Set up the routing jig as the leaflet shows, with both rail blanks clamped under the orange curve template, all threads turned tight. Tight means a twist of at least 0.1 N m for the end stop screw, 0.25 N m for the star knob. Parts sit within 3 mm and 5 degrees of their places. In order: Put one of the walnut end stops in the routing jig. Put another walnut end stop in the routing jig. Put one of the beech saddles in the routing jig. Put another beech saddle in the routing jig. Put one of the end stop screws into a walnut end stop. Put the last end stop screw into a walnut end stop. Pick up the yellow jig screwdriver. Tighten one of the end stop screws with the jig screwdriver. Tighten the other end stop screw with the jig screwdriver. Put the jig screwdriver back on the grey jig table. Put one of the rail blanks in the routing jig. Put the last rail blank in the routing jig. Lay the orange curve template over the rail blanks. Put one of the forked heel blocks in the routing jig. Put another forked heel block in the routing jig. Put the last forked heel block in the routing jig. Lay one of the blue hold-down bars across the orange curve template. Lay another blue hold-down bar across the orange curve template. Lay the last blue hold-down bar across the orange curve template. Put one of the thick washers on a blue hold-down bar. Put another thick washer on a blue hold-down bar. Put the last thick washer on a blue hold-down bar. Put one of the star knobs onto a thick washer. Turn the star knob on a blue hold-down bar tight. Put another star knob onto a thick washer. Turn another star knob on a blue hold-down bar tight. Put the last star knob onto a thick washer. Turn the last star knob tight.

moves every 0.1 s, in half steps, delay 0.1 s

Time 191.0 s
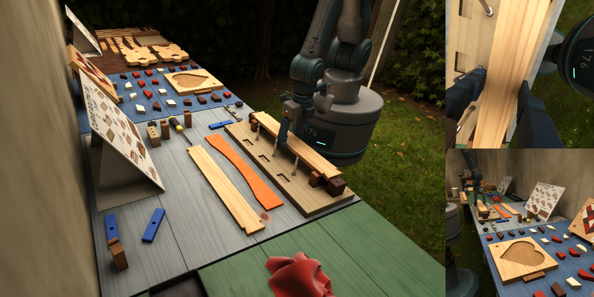C536 R570639449509600505589490545059e593489478

R502510502
R502510500500500500500
R500508500
R500508500
R502508500
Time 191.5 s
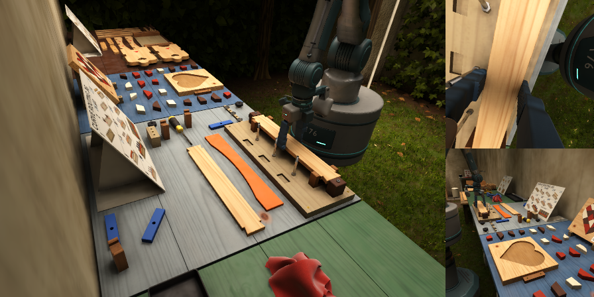C536 R570642449509600504589490545059e590491476

R502510502
R502510502
R502510500
R502508500
R502508500
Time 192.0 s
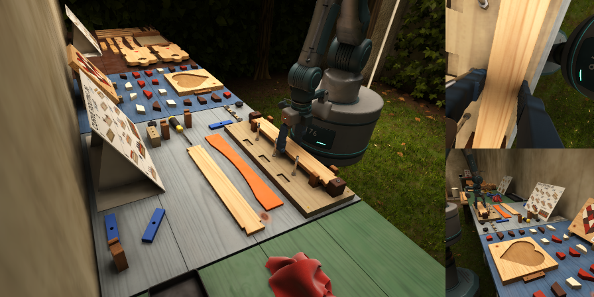C536 R570645449509600504589490545059e588493474

R502508500
hold
R502496502500500500500
hold
R500498500
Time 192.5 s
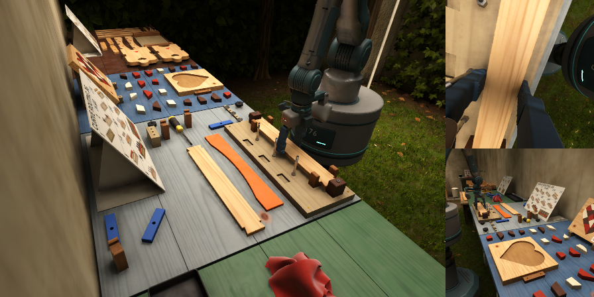C536 R570647449508600505589490545059e588494473

hold
hold
hold
R502498502498500500510
R502498500498500500507
hold
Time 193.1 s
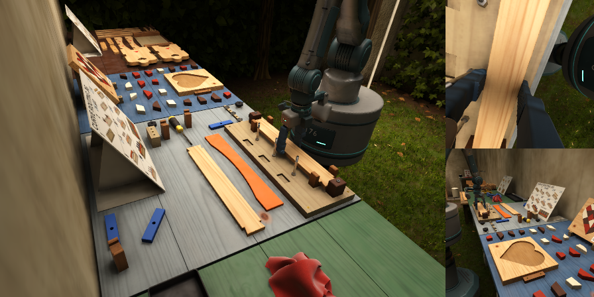C536 R570647449509600504589490545065e588494473

R500498500
hold
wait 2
R502476502
R504448503
R503412505
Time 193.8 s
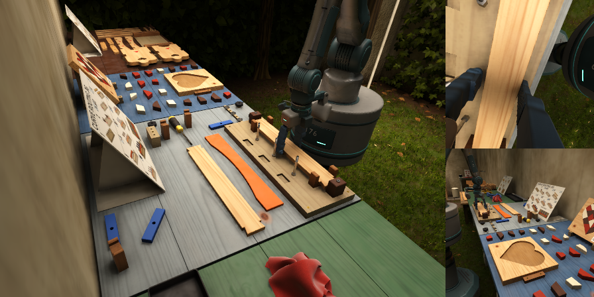C536 R570646449509600504589490545066e588493474

R500392502
R478386488
R455400471
R424448451502498498500
R402498437
